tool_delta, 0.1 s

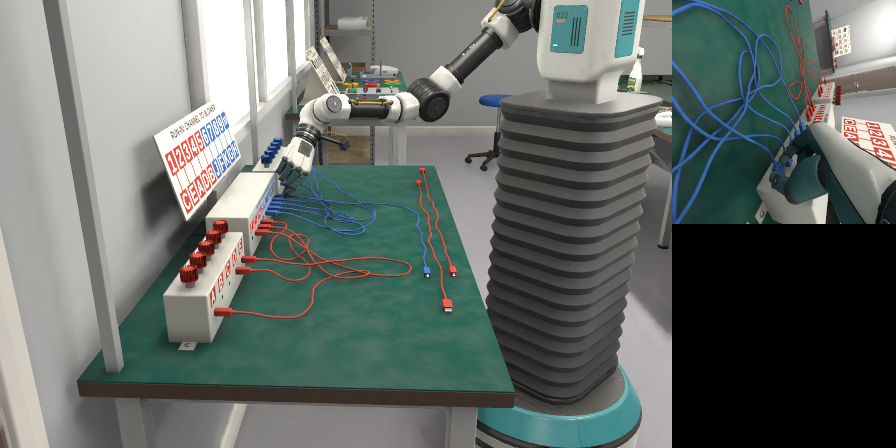R -135 458 1463, -55 84 -2, 12 6 -99, 6, tips 20 33 123, 15 63 126, 7 45 63, -10 43 56, -22 42 51. Base. Camera 507, 0 35 94, 100 1 0

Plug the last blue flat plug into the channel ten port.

R500500500500500500501t500500500i500500500m500500500r500500500l500500500 B500500500
